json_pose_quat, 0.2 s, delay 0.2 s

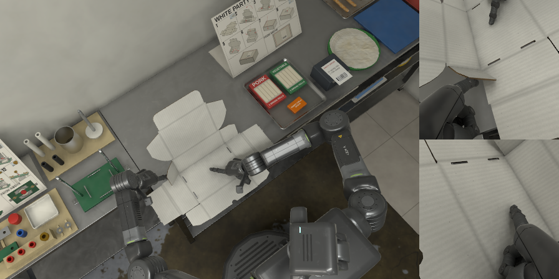R 399 -66 814, -22 -11 -97, 86 45 -24, 69, tips 15 16 107, 25 155 78, 6 44 74, -10 40 66, -21 39 60. L 551 251 874, -5 26 -97, -21 94 26, 60, tips 16 -16 107, 24 -137 104, 6 -43 74, -10 -40 66, -22 -39 60. Base. Camera 52 235 2261, 36 -20 -91, -58 -81 -5
{"right": {"position": [0.399, -0.066, 0.814], "rotation": [0.067, -0.514, -0.849, 0.104], "gripper": 0.069, "thumb": [0.015, 0.016, 0.107], "index": [0.025, 0.155, 0.078], "middle": [0.006, 0.044, 0.074], "ring": [-0.010, 0.040, 0.066], "little": [-0.021, 0.039, 0.060]}, "left": {"position": [0.551, 0.251, 0.874], "rotation": [0.012, 0.110, -0.985, -0.131], "gripper": 0.060, "thumb": [0.016, -0.016, 0.107], "index": [0.024, -0.137, 0.104], "middle": [0.006, -0.043, 0.074], "ring": [-0.010, -0.040, 0.066], "little": [-0.022, -0.039, 0.060]}, "base": [0.000, 0.000, 0.000]}

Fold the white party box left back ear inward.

{"right": {"position": [0.397, -0.070, 0.807], "rotation": [0.079, -0.517, -0.843, 0.128], "gripper": 0.065, "thumb": [0.016, 0.015, 0.107], "index": [0.032, 0.147, 0.091], "middle": [0.006, 0.044, 0.075], "little": [-0.021, 0.038, 0.060]}, "left": {"position": [0.523, 0.190, 0.882], "rotation": [0.024, 0.158, -0.975, -0.152], "gripper": 0.063, "thumb": [0.016, -0.015, 0.108], "index": [0.035, -0.145, 0.095], "middle": [0.006, -0.044, 0.074], "ring": [-0.010, -0.041, 0.066], "little": [-0.021, -0.039, 0.060]}}
